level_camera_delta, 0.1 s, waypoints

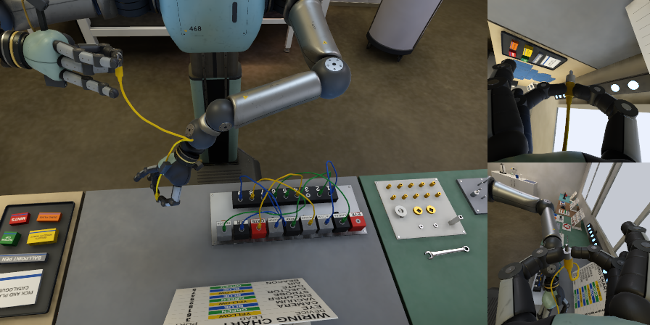R -200 347 445, 99 13 4, 8 -35 -93, 6, tips 0 -14 128, 23 77 145, 0 9 130, -23 84 143. L -201 745 382, -54 76 -37, 59 3 -80, 6, tips 0 14 129, 23 -78 145, 0 -10 131, -23 -77 145. Base. Camera 1049, 4 83 56, 100 -5 0

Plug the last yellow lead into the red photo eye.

R508499501500500501494t500515491i500500500m500475481r500504497 L506499500500500500494t500482488i500500500m500527479r500500500 B500576499
